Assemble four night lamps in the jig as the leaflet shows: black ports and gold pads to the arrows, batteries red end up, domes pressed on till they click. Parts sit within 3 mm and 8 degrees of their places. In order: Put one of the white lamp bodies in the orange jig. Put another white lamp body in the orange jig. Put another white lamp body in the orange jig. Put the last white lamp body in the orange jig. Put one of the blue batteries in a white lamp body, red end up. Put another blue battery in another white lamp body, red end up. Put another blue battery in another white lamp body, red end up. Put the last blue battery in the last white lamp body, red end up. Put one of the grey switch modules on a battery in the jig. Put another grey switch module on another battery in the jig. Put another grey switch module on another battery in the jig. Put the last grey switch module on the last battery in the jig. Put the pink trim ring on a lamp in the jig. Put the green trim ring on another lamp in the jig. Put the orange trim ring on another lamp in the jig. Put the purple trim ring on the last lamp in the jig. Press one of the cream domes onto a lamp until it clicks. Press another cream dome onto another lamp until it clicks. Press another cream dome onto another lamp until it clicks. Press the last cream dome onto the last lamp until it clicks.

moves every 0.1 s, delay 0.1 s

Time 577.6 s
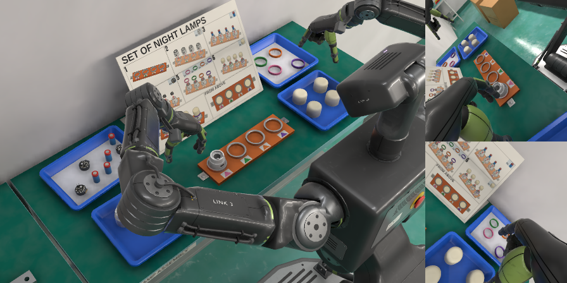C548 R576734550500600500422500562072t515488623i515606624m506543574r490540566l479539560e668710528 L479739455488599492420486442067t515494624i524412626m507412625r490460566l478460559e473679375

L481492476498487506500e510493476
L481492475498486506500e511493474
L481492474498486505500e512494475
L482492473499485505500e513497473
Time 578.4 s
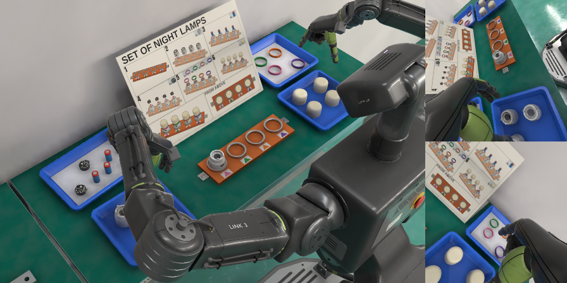C548 R576734550500600500422500562072t515488623i515606624m506543574r490540566l479539560e668710528 L464734432481597483454476414067t515494624i524412626m507412625r490460566l478460559e483677351

L491500476502485501500e511511475
L494502479502486500500e511512477
L496503482503487499500
L498505485503488499500
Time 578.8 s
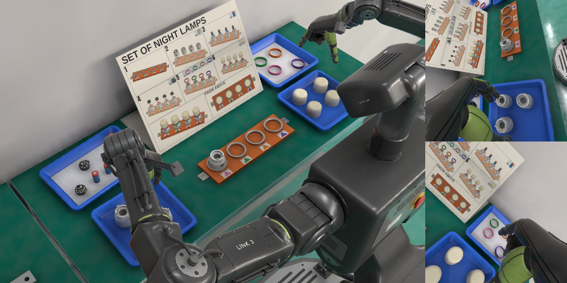C548 R576734550500600500422500562072t515488623i515606624m506543574r490540566l479539560e668710528 L461735423485598484474480405067t515494624i524412626m507412625r490460566l478460559e488684341

L499506488503489498500e506518483
L501507491503490498500e504521485
L502508495504491498500e503520488
L504507498504492497500e502519490
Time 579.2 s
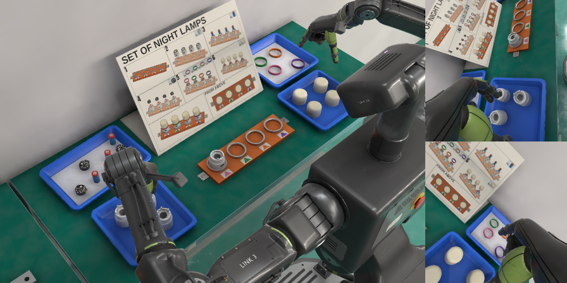C548 R576734550500600500422500562072t515488623i515606624m506543574r490540566l479539560e668710528 L461739419490599487489486402067t515494624i524412626m507412625r490460566l478460559e490692334

L504507501504493497500e500519493
L505507503503494497500e498520495
L505506505503495498500e498518496
L506505507503496498500e497517498
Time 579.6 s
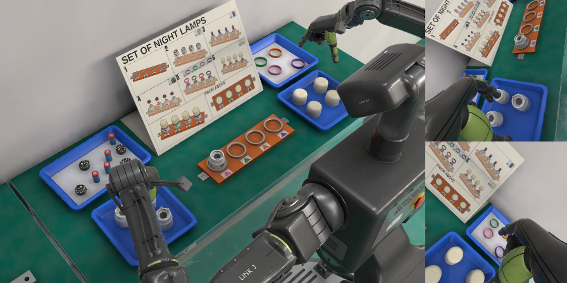C548 R576733550500600500422500562072t515488623i515606624m506543574r490540566l479539560e668709528 L463742420496600492498492400067t515494624i524412626m507412625r490460566l478460559e490700331

L506504508503497498500e497514499
L506503508503497498500e497513500
L506502508503498499500e496513502
L505502508502498499500e496510502
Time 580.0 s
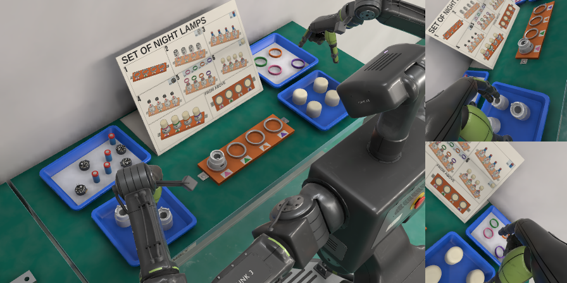C548 R576734550500600500422500562072t515488623i515606624m506543574r490540566l479539560e668710528 L466744424498600497502497400067t515494624i524412626m507412625r490460566l478460559e488706331

L505501508502499499500e496508502
L504501507501499499500e496507502
L503500506501499500500e497505502
L503501504e498504501
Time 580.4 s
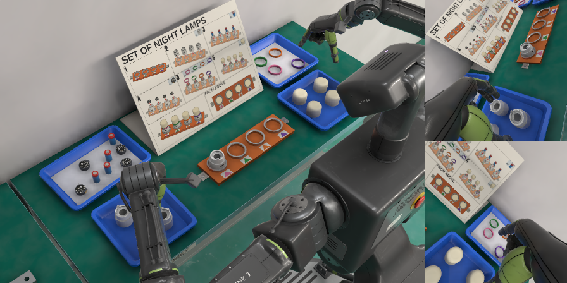C548 R576734550500600500422500562072t515488623i515606624m506543574r490540566l479539560e668710528 L468744427500600499504499400067t515494624i524412626m507412625r490460566l478460559e487709333

L503500503501500500500e499503501
L502499502
hold
hold
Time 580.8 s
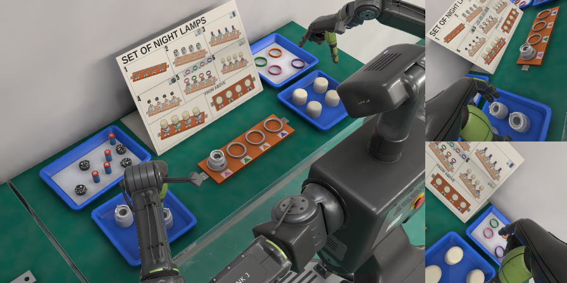C548 R576734550500600500422500562072t515488623i515606624m506543574r490540566l479539560e668710528 L468744428500600500504500400067t515494624i524412626m507412625r490460566l478460559e486710333

hold
hold
L500500501
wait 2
L500501501
L501511501
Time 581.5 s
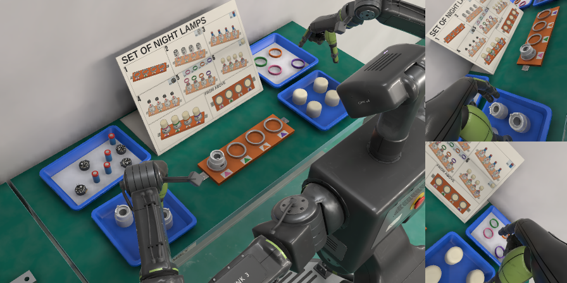C548 R576734550500600500422500562072t515488623i515606624m506543574r490540566l479539560e668710528 L468744428500600500504500400067t515494624i524412626m507412625r490460566l478460559e486710333

L501521500500499499500
L500523500
L500519500
L500510500
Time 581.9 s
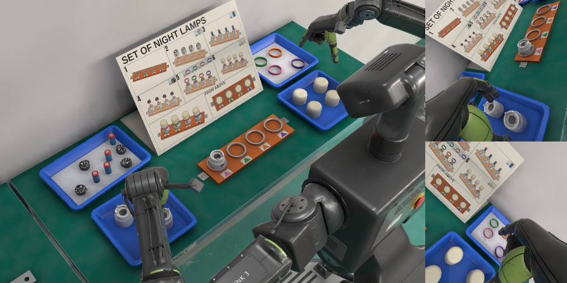C548 R576734550500600500422500562072t515488623i515606624m506543574r490540566l479539560e668710528 L469753428501600500504500400067t515494624i524412626m507412625r490460566l478460559e487709332

hold
hold
L500503501t500495500i500504500m500505500
L500508501500500501500
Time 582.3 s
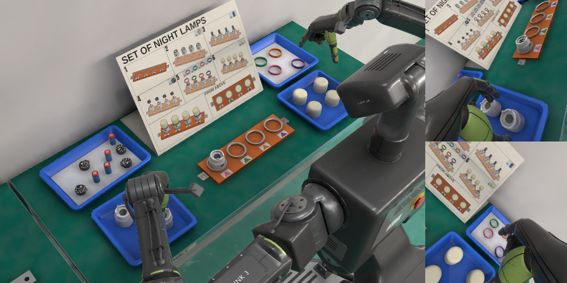C548 R576734550500600500422500562072t515488623i515606624m506543574r490540566l479539560e668710528 L468755428500600500505500400065t515493624i524413626m507413625r490460566l478460559e487709332

L500512500i500504500m500505500
L500514500t500496500i500504500m500505500
L500513500t500496500i500504500m500505500
L501512500t500496500i500505500m500505500
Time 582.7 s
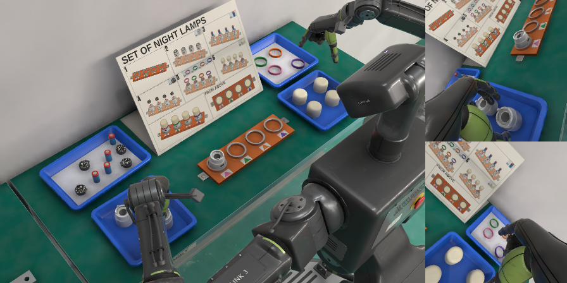C548 R576734550500600500422500562072t515488623i515606624m506543574r490540566l479539560e668710528 L468761429500600500504500400053t515488624i524418626m507420625r490460566l478460559e487709332

L500510500t500496500i500505500m500505500
L500506500t500496500i500505500m500505500
L500503500t500496500i500506500m500505500
Lt500496500i500506500m500505500
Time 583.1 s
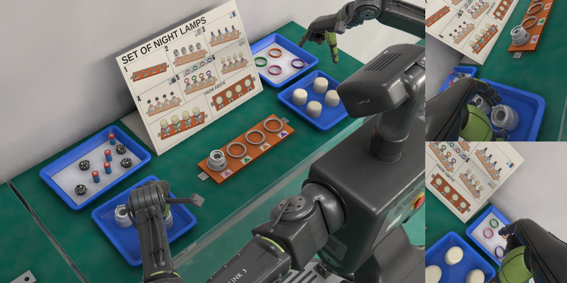C548 R576734550500600500422500562072t515488623i515606624m506543574r490540566l479539560e668710528 L468764428500600500504500400042t515483624i524425626m507426625r490460566l478460559e487709332

Lt500496500i500506500m500505500
Lt500496500i500506500m500505500
Lt500496500i500506500m500505500
L500498500t500500499i500506500m500505500
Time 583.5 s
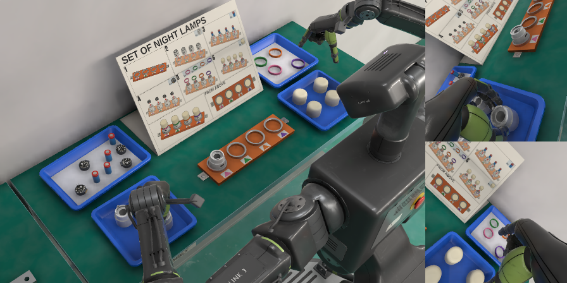C548 R576734550500600500422500562072t515488623i515606624m506543574r490540566l479539560e668710528 L468764428500600500504500400033t515480625i524431626m507432626r490460566l478460559e487709332

L500491500t500496499i499503499m500502499
L500483501t501486497i499505498m500504498r500500498l501500499
L503472502500501500500t502477495i498508497m499507497r500500497l501500497
L507465505500504500500t502476494i499510497m499509496
